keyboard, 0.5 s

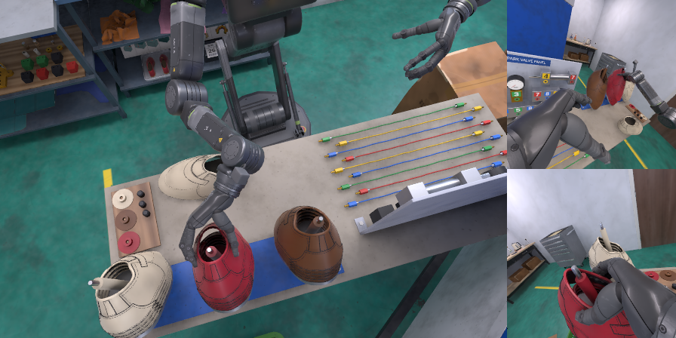R -101 672 80, 18 50 -85, -97 -3 -22, 70, tips 17 2 124, 21 85 126, 4 88 126, -13 91 122, -28 106 100. L 364 614 568, -84 53 -9, -7 7 100, 96, tips 16 12 123, 21 -102 125, 3 -106 126, -13 -107 122, -27 -102 104. Base. Camera 993, -2 92 38, 100 2 0

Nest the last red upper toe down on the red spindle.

R> a1 f24 w1 k4 l1 x6 thumb -1 -7 1 index 0 4 0 middle 0 3 0 ring 0 3 0 L> w1
